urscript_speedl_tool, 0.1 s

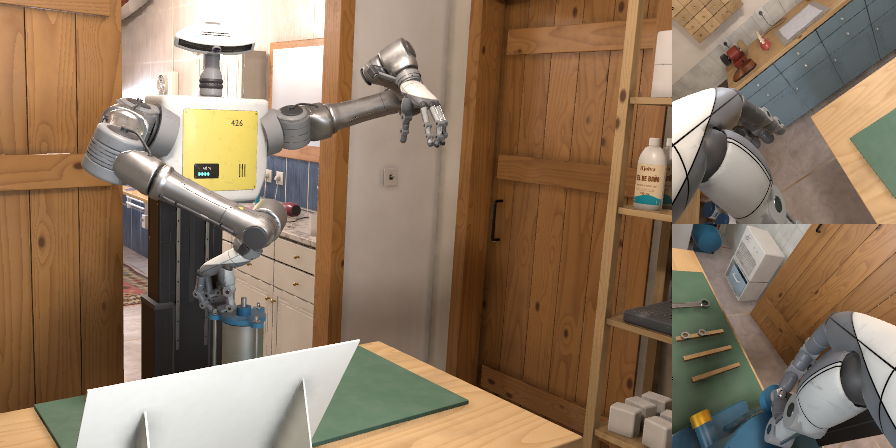R -237 443 1479, 1 100 1, -93 1 36, 0, tips 18 39 121, 19 64 124, 7 48 68, -11 46 60. L 203 73 1780, 0 100 0, -56 0 83, 104, tips 9 10 133, 25 -112 135, 7 -113 135, -11 -113 131. Base. Camera 626, 1 16 99, 100 -4 0

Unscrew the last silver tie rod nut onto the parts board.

speedl(in_tool([-0.001, 0.004, -0.001, 0.00, 0.00, -2.08]), a=5) # right
rq_move(255) # right
set_thumb([0.000, 0.000, 0.000]) # right
set_index([0.000, 0.000, 0.000]) # right
set_middle([0.000, 0.000, 0.000]) # right
set_ring([0.000, 0.000, 0.000]) # right
speedl(in_tool([0.000, 0.000, 0.000, 0.00, 0.00, 0.00]), a=5) # left
rq_move(0) # left
set_thumb([0.000, 0.000, 0.000]) # left
set_index([0.000, 0.000, 0.000]) # left
set_middle([0.000, 0.000, 0.000]) # left
set_ring([0.000, 0.000, 0.000]) # left
set_base([0.000, 0.000, 0.00])
